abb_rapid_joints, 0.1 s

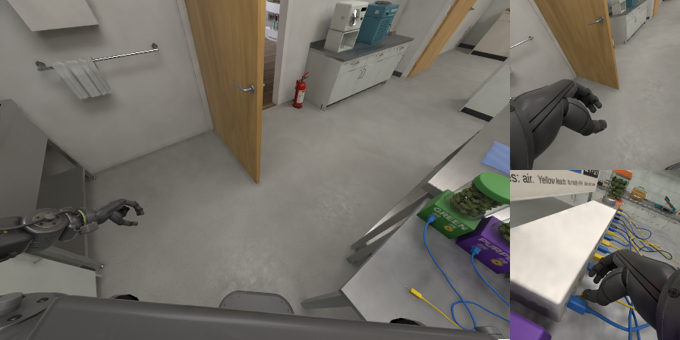R joints -9 55 27 48 12 -65 115, 205 -821 49, 23 -30 -92, -80 -60 -1, 21, tips 13 23 105, 20 58 106, 5 54 105, -8 34 55, -18 33 48. L joints 31 109 -78 122 -38 1 150, 335 400 141, 3 -37 -93, -100 -8 0, 21, tips 12 -22 105, 20 -56 106, 5 -56 105, -8 -34 56, -18 -33 50. Torso joints 842. Base. Head 4 50. Camera 128 4 658, 64 4 -77, 7 -100 0
T_ROB_R: MoveAbsJ [-9.2,55.4,27.0,47.8,11.9,-65.4,115.2], vmax, fine, tool0;
T_ROB_R: g_MoveTo 21.1;
T_ROB_R: Set_thumb [13.0,22.5,104.7];
T_ROB_R: Set_index [20.0,58.5,105.6];
T_ROB_R: Set_middle [5.4,53.9,104.7];
T_ROB_R: Set_ring [-8.4,33.9,54.7];
T_ROB_R: Set_little [-18.2,33.2,48.5];
T_ROB_L: MoveAbsJ [30.5,108.7,-77.9,122.0,-38.2,1.0,149.8], vmax, fine, tool0;
T_ROB_L: g_MoveTo 21.0;
T_ROB_L: Set_thumb [12.1,-22.3,104.7];
T_ROB_L: Set_index [19.8,-55.9,105.7];
T_ROB_L: Set_middle [5.4,-55.9,105.0];
T_ROB_L: Set_ring [-8.2,-34.0,55.5];
T_ROB_L: Set_little [-18.0,-33.2,50.0];
Set_torso [842.0];
Set_base [0.0,0.0,0.0];
Set_head [3.9,50.0];

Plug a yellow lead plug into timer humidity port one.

T_ROB_R: MoveAbsJ [-10.8,55.5,27.4,49.0,13.0,-65.4,114.9], vmax, fine, tool0;
T_ROB_R: g_MoveTo 18.1;
T_ROB_R: Set_thumb [12.4,24.1,104.2];
T_ROB_R: Set_index [20.0,54.5,105.7];
T_ROB_R: Set_middle [5.5,54.6,104.7];
T_ROB_R: Set_ring [-8.5,34.2,55.2];
T_ROB_R: Set_little [-18.0,33.2,48.5];
T_ROB_L: MoveAbsJ [30.3,108.6,-77.8,121.9,-38.2,0.9,149.9], vmax, fine, tool0;
T_ROB_L: Set_thumb [12.3,-22.3,104.7];
T_ROB_L: Set_index [19.0,-56.5,105.7];
T_ROB_L: Set_middle [5.1,-55.7,105.4];
T_ROB_L: Set_ring [-8.2,-34.0,54.9];
T_ROB_L: Set_little [-17.5,-33.3,49.2];
Set_base [-0.1,0.1,0.0];
